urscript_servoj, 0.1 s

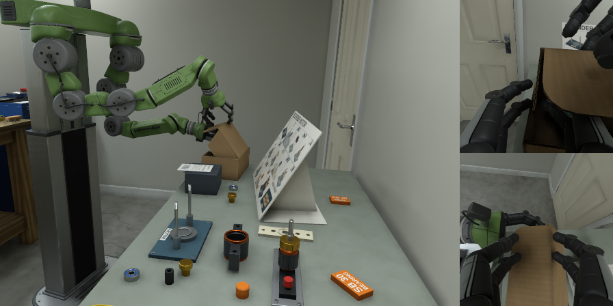R joints -26 14 68 38 71 -120 67, 543 166 206, 7 59 -80, 98 12 17, 54, tips 18 -35 146, 18 35 147, -18 35 147, -18 -35 147. L joints -4 -36 32 108 -21 -32 129, 556 221 123, 97 16 -17, 17 -99 3, 12, tips 18 14 147, 18 -14 147, -18 -15 147, -18 14 146. Torso joints 710. Base. Camera 1022 -1122 432, -31 92 -26, 94 33 3
servoj([-0.4511, 0.2374, 1.1934, 0.6719, 1.2463, -2.0979, 1.1701]) # right
rq_move(147) # right
set_thumb([0.018, -0.035, 0.146]) # right
set_index([0.018, 0.035, 0.147]) # right
set_middle([-0.018, 0.035, 0.147]) # right
set_ring([-0.018, -0.035, 0.147]) # right
servoj([-0.0702, -0.6219, 0.5541, 1.8806, -0.3752, -0.5500, 2.2493]) # left
rq_move(230) # left
set_thumb([0.018, 0.014, 0.147]) # left
set_index([0.018, -0.014, 0.147]) # left
set_middle([-0.018, -0.015, 0.147]) # left
set_ring([-0.018, 0.014, 0.146]) # left
set_torso([0.710])
set_base([0.000, 0.000, 0.0000])

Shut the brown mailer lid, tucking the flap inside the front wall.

servoj([-0.4518, 0.2349, 1.1926, 0.6758, 1.2432, -2.0946, 1.1664]) # right
rq_move(146) # right
set_middle([-0.018, 0.034, 0.147]) # right
set_ring([-0.018, -0.031, 0.146]) # right
servoj([-0.0869, -0.6639, 0.5459, 1.9285, -0.4060, -0.5573, 2.2837]) # left
rq_move(223) # left
set_thumb([0.018, 0.016, 0.147]) # left
set_index([0.018, -0.016, 0.147]) # left
set_middle([-0.018, -0.016, 0.147]) # left
set_ring([-0.018, 0.016, 0.147]) # left
set_base([0.000, 0.000, 0.0003])
